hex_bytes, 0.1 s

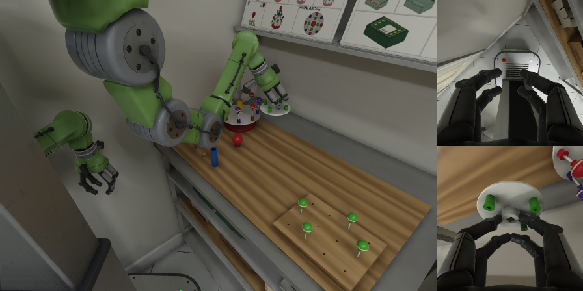R 203 428 828, 52 84 12, -23 0 97, 24, tips 18 -19 147, 18 21 146, -18 6 142, -18 -6 142. L -427 595 583, 0 100 0, 100 0 -5, 29, tips 18 23 147, 18 -22 146, -18 -22 146, -18 23 146. Base. Camera 619, -3 60 80, 100 6 0

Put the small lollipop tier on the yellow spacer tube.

8078D47328207F9832EE3800800800800800800800800800800800800800800800800800800C47800800800800800800800800800800800800800800800
